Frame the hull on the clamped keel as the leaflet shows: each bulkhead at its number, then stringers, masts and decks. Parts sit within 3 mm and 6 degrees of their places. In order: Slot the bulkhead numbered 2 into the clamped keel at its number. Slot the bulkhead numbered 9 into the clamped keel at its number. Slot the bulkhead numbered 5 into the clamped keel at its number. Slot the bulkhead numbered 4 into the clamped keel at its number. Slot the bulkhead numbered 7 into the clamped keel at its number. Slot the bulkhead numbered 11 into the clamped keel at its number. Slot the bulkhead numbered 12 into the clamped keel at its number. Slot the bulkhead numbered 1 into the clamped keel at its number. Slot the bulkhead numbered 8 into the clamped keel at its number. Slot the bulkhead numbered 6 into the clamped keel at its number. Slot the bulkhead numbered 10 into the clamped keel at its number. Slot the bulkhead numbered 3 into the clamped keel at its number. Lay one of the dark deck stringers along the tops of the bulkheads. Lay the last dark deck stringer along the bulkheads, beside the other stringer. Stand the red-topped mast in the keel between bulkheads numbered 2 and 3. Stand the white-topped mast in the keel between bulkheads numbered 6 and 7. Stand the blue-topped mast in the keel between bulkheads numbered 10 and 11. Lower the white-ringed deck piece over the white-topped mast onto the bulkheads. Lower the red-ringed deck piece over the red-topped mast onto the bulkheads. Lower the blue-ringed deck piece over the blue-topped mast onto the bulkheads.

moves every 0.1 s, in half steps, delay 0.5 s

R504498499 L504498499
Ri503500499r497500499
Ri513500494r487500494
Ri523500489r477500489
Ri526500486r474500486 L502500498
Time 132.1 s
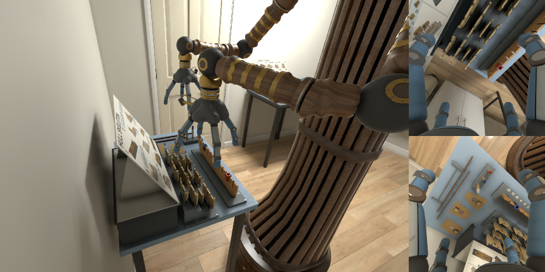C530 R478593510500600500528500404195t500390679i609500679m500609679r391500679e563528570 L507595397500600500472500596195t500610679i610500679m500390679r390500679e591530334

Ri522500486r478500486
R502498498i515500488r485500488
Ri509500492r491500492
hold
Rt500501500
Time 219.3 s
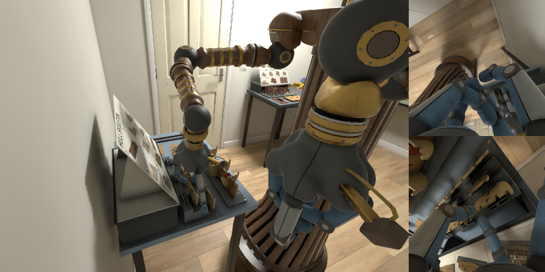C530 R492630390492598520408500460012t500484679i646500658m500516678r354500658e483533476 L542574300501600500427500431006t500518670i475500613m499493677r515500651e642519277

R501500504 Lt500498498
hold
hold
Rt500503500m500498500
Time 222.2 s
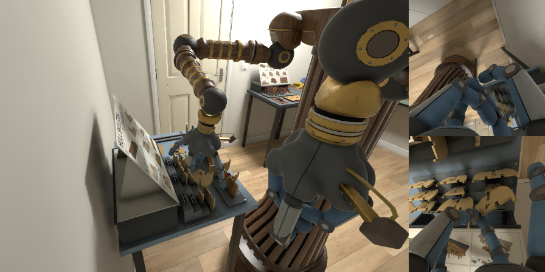C530 R499619396481598509455499411000t500492678i621500675m500510678r384500677e482521486 L542574300501600500427501431005t500517667i475500613m499493677r515500651e642519277

R533498537500464498500e498490535
R533500539500464500500e501492528
R535500539500464500500 Lt500500501
R535498539500464498500
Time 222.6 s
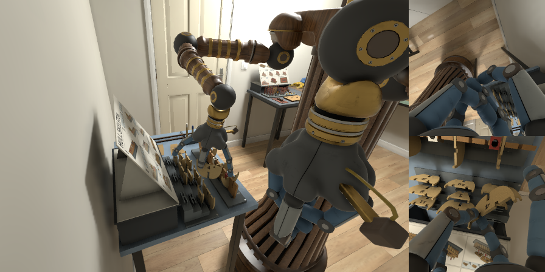C530 R506619404479598504481500402000t500492678i616500677m500510678r385500677e481519493 L542574300501600500427501431004t500516665i475500613m499493677r515500651e642519277

R533496537500464498500
R533500537500466498500 Lt500501501
R530502533500470500500e500488526
R520508525500478500500 Lt500501502
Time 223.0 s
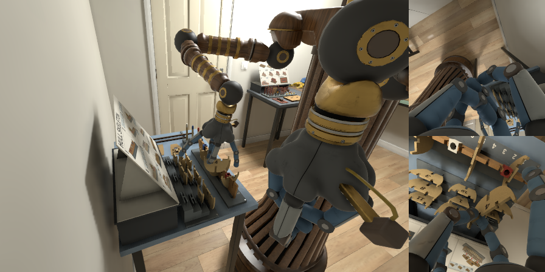C530 R513619411479598498510500400000t500492678i615500677m500510678r385500677e481517500 L542574300501600500427501431004t500516665i475500613m499493677r515500651e642519277

R511514514502488500500
R505512505 Lt500501502
Lt500501502
Lt500501502
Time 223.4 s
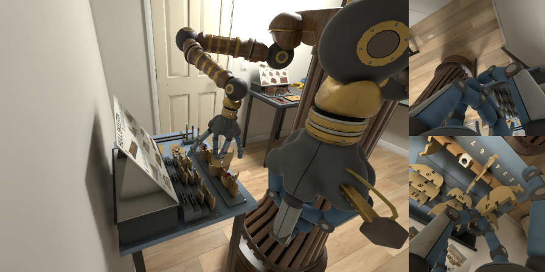C530 R520619418481598492535499406000t500492678i615500677m500510678r385500677e482515507 L542574300501600500427501431005t500517666i475500613m499493677r515500651e642519277

hold
R501500504 Lt500499498
R501508504498500500500 Lt500500498
R501518504
